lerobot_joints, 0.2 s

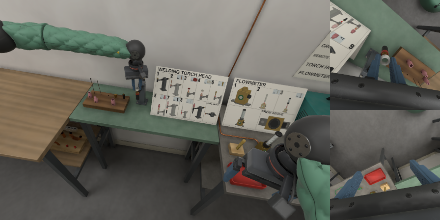R joints -37 86 65 119 101 -116 28, 498 -610 1212, 0 0 -100, 0 100 0, 110. L joints 102 16 -101 81 -78 84 -79, 857 -82 1060, 0 0 -100, -61 79 0, 22. Torso joints 664. Base. Camera 289 -422 1604, 65 19 -73, 38 -92 10
{"right_j1.pos": -36.5, "right_j2.pos": 85.8, "right_j3.pos": 64.9, "right_j4.pos": 119.2, "right_j5.pos": 101.1, "right_j6.pos": -116.0, "right_j7.pos": 28.3, "right_grip.pos": 100, "left_j1.pos": 101.8, "left_j2.pos": 15.6, "left_j3.pos": -100.9, "left_j4.pos": 80.7, "left_j5.pos": -77.8, "left_j6.pos": 84.0, "left_j7.pos": -78.9, "left_grip.pos": 20, "t1.pos": 664.4, "forward.pos": 0.0, "left.pos": 0.0, "turn_left.pos": 0.0}

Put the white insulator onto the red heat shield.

{"right_j1.pos": -36.5, "right_j2.pos": 85.8, "right_j3.pos": 64.9, "right_j4.pos": 119.1, "right_j5.pos": 101.1, "right_j6.pos": -116.0, "right_j7.pos": 28.3, "right_grip.pos": 100, "left_j1.pos": 101.2, "left_j2.pos": 15.5, "left_j3.pos": -101.2, "left_j4.pos": 80.7, "left_j5.pos": -78.3, "left_j6.pos": 83.4, "left_j7.pos": -78.8, "left_grip.pos": 15, "t1.pos": 664.4, "forward.pos": 0.0, "left.pos": 0.0, "turn_left.pos": 0.0}
